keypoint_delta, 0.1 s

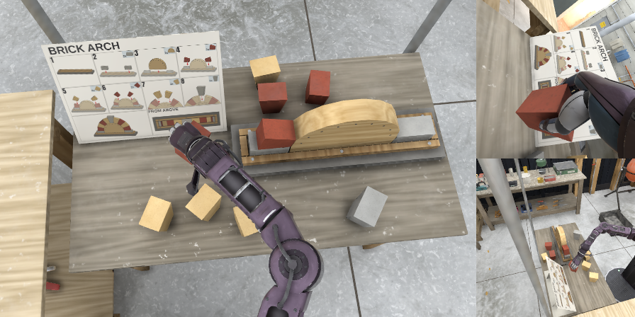R -121 961 358, 10 96 28, -82 -8 57, 49, tips 13 10 105, 17 71 105, 3 71 105, -10 71 102, -23 72 92. Base. Camera 1873, 0 95 32, 100 0 0

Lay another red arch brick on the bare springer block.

R500491499487499510511501493t501544483i500477496m501485497r501493499l500500500 B500500500
